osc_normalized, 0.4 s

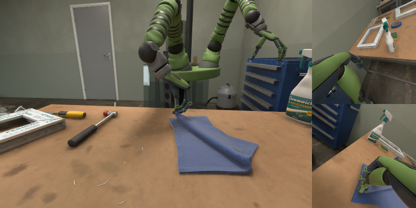R 549 -659 44, 0 0 -100, 67 74 0, 1, tips 14 30 146, 24 44 144, 6 46 144. L 596 -44 229, 0 0 -100, -100 0 0, 118, tips 15 27 141, 23 -110 144, 6 -110 144. Camera 1003 -1088 261, -78 55 -29, 58 81 -2

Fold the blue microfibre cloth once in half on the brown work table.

[-0.014, -0.016, -0.072, 0.000, 0.000, 0.000, 1.00, 0.000, 0.000, 0.000, 0.000, 0.000, 0.000, 0.000, 0.000, 0.000, 0.000, -0.001, 0.000, 0.000, 0.000, 0.000, -1.00, 0.000, 0.000, 0.000, 0.000, 0.000, 0.000, 0.000, 0.000, 0.000]
